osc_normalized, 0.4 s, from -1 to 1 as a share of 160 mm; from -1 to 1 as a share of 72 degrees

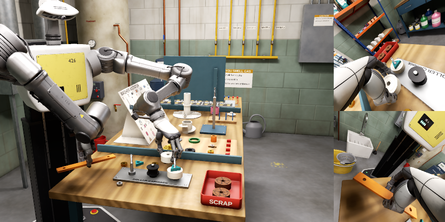R 425 -80 854, 0 0 -100, -98 20 0, 23, tips 15 30 134, 26 69 135, 7 69 135, -11 47 60. L 593 181 849, 0 0 -100, -99 -14 0, 48, tips 13 -19 134, 26 -82 135, 7 -83 135, -11 -46 60. Base. Camera 1366 -557 1324, -70 67 -26, 69 72 -1

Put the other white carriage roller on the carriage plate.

[0.000, 0.000, 0.000, 0.000, 0.000, 0.000, 0.84, 0.000, 0.000, 0.000, 0.000, 0.000, 0.000, 0.000, 0.000, 0.000, 0.000, 0.000, 0.000, -0.107, -0.299, 0.168, 0.003, -0.002, -0.221, 0.37, 0.000, 0.001, -0.006, 0.000, 0.000, 0.000, 0.000, 0.000, 0.000, 0.000, 0.000, 0.000, 0.000, 0.000, 0.000]
